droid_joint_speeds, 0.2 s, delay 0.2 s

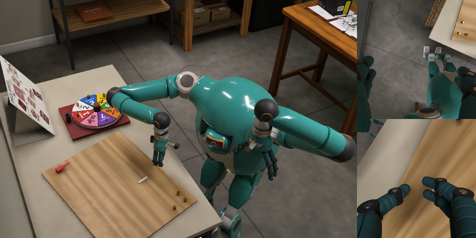R joints 83 61 -52 137 89 -101 68, 334 -145 98, 2 -1 -100, 90 43 1, 19, tips 0 -19 146, 12 17 147, -12 18 147. L joints 158 92 -93 108 -48 115 -35, 330 291 411, 0 0 -100, 0 -100 0, 126, tips 0 75 145, 12 -74 147, -12 -74 147. Torso joints 434. Base. Camera 1204 700 1426, -56 -49 -67, -67 74 3

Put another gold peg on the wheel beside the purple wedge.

[0.05, -0.10, -0.04, -0.05, 0.00, -0.03, -0.07, 0.85, 0.000, 0.000, 0.000, 0.000, 0.000, 0.000, 0.000, 0.000, 0.000, 0.00, 0.01, 0.00, 0.00, 0.00, 0.00, -0.01, 0.00, 0.000, 0.000, 0.000, 0.000, 0.000, 0.000, 0.000, 0.000, 0.000, 0.000, 0.000, 0.000, 0.00]
